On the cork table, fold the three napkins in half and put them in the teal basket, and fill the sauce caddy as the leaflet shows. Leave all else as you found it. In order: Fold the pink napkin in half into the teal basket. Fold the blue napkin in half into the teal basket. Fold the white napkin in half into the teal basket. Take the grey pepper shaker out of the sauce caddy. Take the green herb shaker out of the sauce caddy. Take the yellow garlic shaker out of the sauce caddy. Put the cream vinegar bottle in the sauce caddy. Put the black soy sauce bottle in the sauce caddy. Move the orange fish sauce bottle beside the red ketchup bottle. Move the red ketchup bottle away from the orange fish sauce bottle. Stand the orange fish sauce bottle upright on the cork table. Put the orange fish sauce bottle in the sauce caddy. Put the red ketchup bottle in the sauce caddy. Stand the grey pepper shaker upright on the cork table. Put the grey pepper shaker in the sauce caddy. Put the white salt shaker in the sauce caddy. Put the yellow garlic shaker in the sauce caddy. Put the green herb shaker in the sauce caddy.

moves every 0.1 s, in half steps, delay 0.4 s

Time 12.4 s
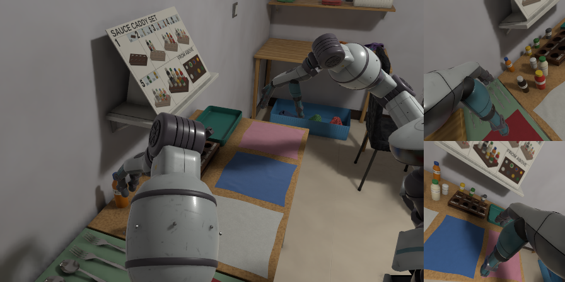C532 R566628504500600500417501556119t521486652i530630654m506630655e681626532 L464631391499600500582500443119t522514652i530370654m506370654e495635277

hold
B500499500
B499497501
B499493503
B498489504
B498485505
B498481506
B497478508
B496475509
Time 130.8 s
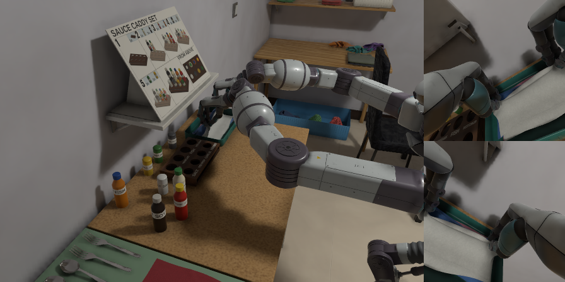C532 R511674608477597509410475536000t521540652i530555652m506554651e661641601 L496674563477597509590525464000t520460651i531445652m507446651e556637434

R492514503 L493510505
R494508503 L496506502500500497500e502496504
L497502500
hold
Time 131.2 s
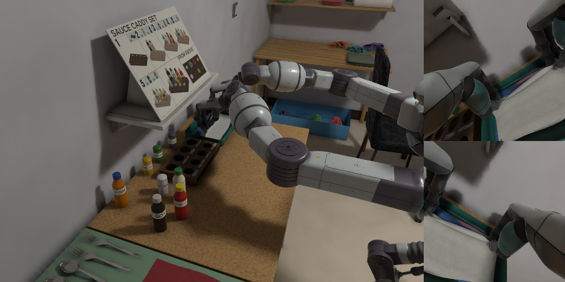C532 R508678609480598508409479536000t521540652i530555652m506554651e657642599 L494678564480598507591521464000t520460651i531445652m507446651e557638437

hold
hold
L497500500
R497500500500500497500t502517495i498493497m500502500 L493500502t503485495i498507496m500498499
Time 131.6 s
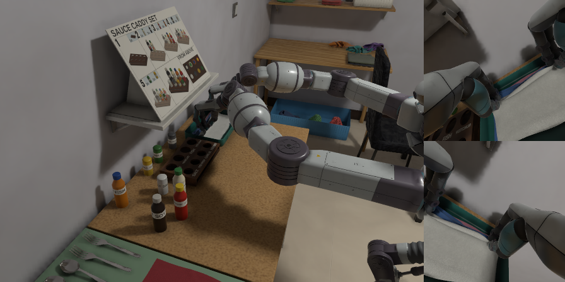C532 R507679609480598508409479536000t521540652i530555652m506554651e656642598 L493678564481598507591520464000t520460651i531445652m507446651e557638438

Rt501504499i499511502m499516502 L492500503t502497499i499489502m499484502
R497500500500500500500t500492501i500524503m500524503 L490500505t501509502i500477503m499476504
Rt501488502i501527502m500527503 L492500503t501513503i500474502m499473504
R500498500m500517501 L494500503t500513502m500482501
R500496500i500512500m500510500 L497498503i500488500m500490500
R500494500t500498500 L499496501t500502500
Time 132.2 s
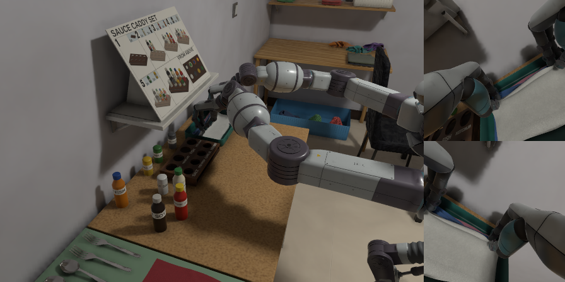C532 R507679609481598508409480536004t521541651i529564654m506568653e655642598 L491678565481598507591520464004t521458651i530435654m506432653e558638439

hold
hold
hold
hold
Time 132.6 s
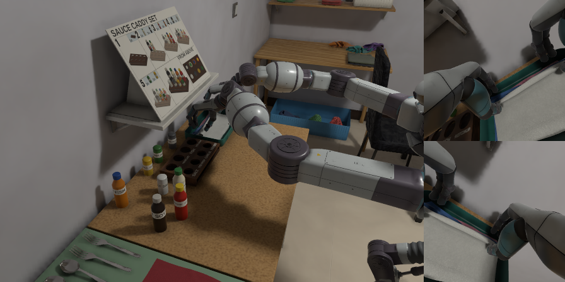C532 R507678609481598508409479536036t521529654i530586655m506586654e655642598 L491678565481598507591520464036t521471653i530415655m506414655e558638440

R501496499 L501496499501500501500
R504490498500500503500 L504490498502500504500
R508480497503500506500 L506480497502500507500
R513474495503500508500 L508470497503500508500
R517468494503500511500 L514464494505498510500
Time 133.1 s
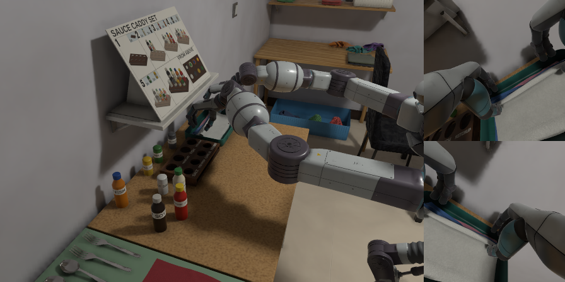C532 R507677609481598508409479536037t521529653i530587655m506587654e655641598 L491677565481598508591521464037t521471653i530413655m506413655e558638439

R521466492503500511500 L519464491503498508500e492480476
R528470490 L526470489
R533476487500498500500 L532476489
R538480485 L536482487
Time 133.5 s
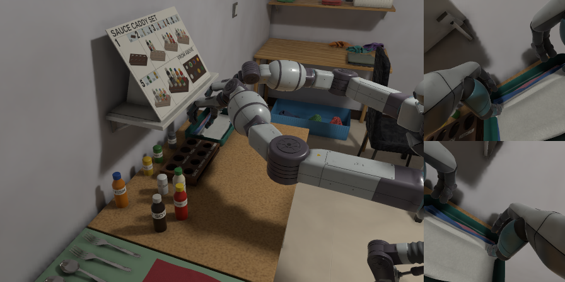C532 R509673609476596510410474535037t521529653i530587655m506587654e660641600 L492672564475596510590527465037t521471653i530413655m506413655e557636436

R538482485500500497500 L538482485
R539482487 L539482484
R539480484497500497500 L539482484498500496500e495484482
R540480485 L539482484
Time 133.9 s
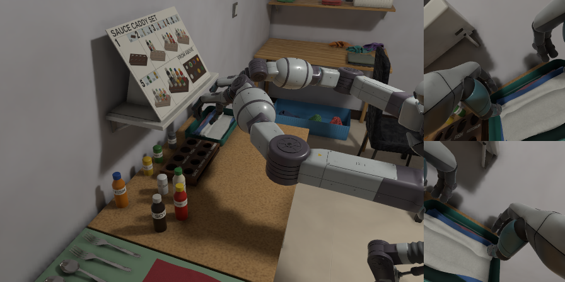C532 R516668606473596511411471534037t521529653i530587655m506587654e666640603 L498667562473596511589529466037t521471653i530413655m506413655e555633432

R539482484 L539480487
R536486487500500497500 L536484487497500497500
R529486489 L529486489
R521490492 L521490492
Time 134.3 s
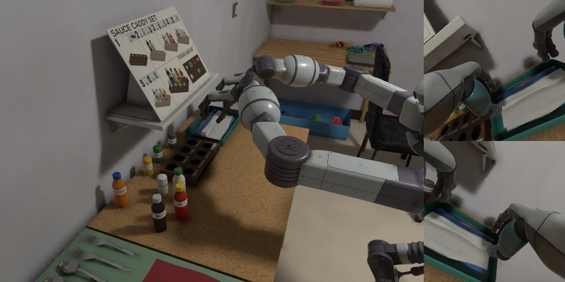C532 R525663602474596510410473535037t521529653i530587655m506587654e673638605 L508663558474596510590528465037t521471653i530413655m506413655e554631428

R513494495e509488502 L511494494
L507498498
R501498499499500499500
hold
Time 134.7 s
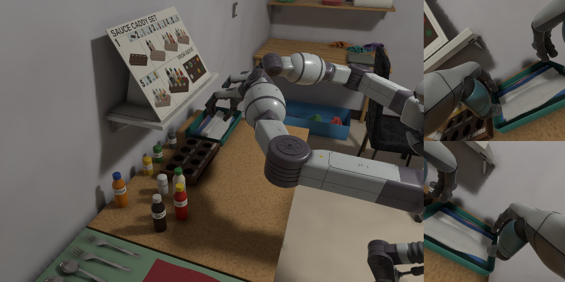C532 R530661601475596510410473535037t521529653i530587655m506587654e678637606 L513660556475596509590527465037t521471653i530413655m506413655e553630426

hold
R499502501 L497502500
R496504502 L496504502
R492510503501500501500 L492508503501500501500
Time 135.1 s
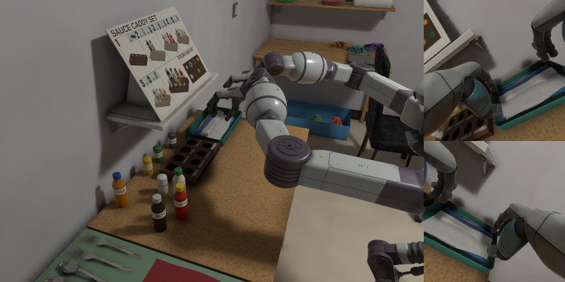C532 R531661600476597509410474535037t521529653i530587655m506587654e679636606 L514660556475596509590526465037t521471653i530413655m506413655e553630426

R486514504 L489512506e500502500
R483518504502500504500 L485518508502500504500e500504503
R482516505 L483518509502500504500e501506501
R482518505503500506500 L483518509503500506500
R482516505503500506500 L483516509
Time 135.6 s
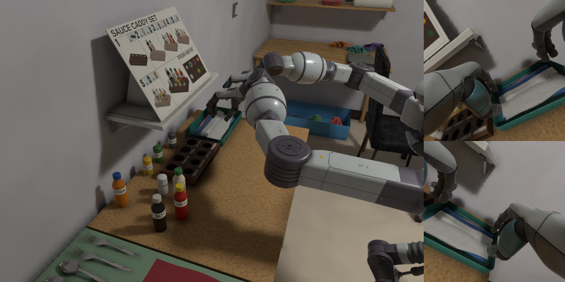C532 R529662601475596510410473535037t521529653i530587655m506587654e678637606 L512661557475596510590527465037t521471653i530413655m506413655e553630426

R483522504500500506500 L483520509502500504500
R482518505500500506500 L482520511503502506500
R482518505502500504500 L483520509503502506500
R482518505503500506500 L482520508502500504500
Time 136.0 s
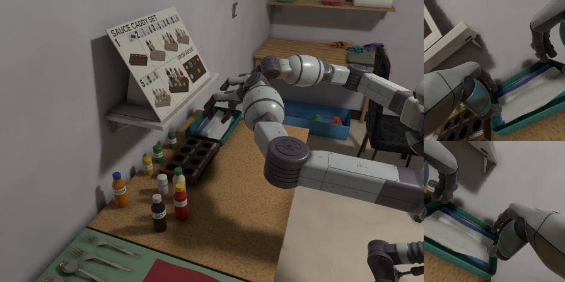C532 R525666602472595511411470534037t521529653i530587655m506587654e676638606 L509665559472595511589530466037t521471653i530413655m506413655e553632427

R480520504 L483516509502500504500
R482520505502500504500 L485518511503500506500
R482518505503500506500 L483518509503500506500
R485520505503500506500 L485522508502500504500
